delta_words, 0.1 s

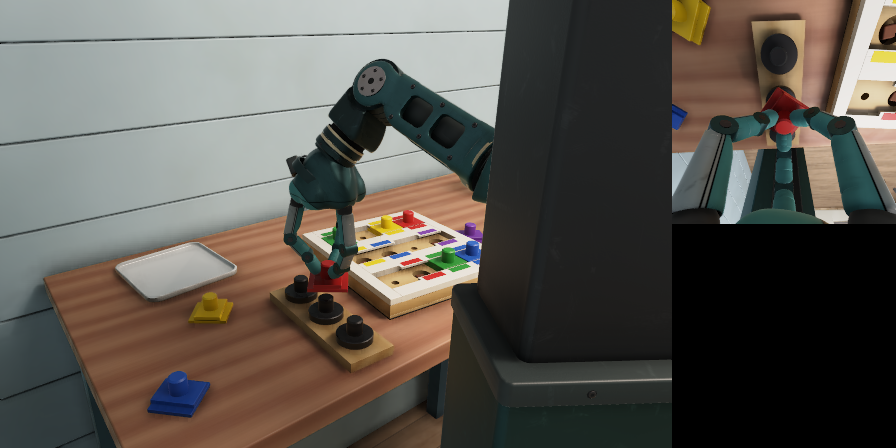R -12 315 635, -1 100 -1, 100 1 5, 16, tips 0 -16 151, 14 8 151, -14 8 151. Base. Camera 411, 0 37 93, 100 0 0

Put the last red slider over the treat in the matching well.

R right 16 down 1 away 12 tipaway 1 cw 9 close 15t500514493i482490489m517490490 B500500500
